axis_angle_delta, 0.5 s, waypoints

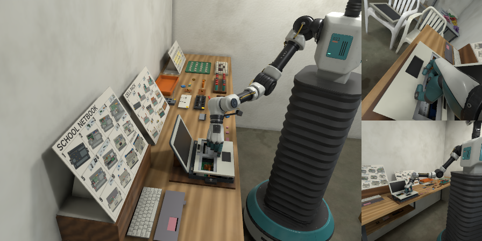R 575 -292 45, -3 5 -100, 87 50 0, 17, tips 17 25 107, 17 70 108, 6 45 63, -10 43 56, -22 42 51. Base. Camera 1522 176 810, -70 -51 -50, -60 80 3

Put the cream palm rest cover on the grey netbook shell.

position: 0.0 0.0 -0.7; rotation: 0.93 0.36 0.00 0.6; gripper: 0.3; thumb: 0.1 1.5 -0.6; index: 0.2 -1.5 -0.6; middle: 0.0 0.0 0.0; ring: 0.0 0.0 0.0; little: 0.0 0.0 0.0
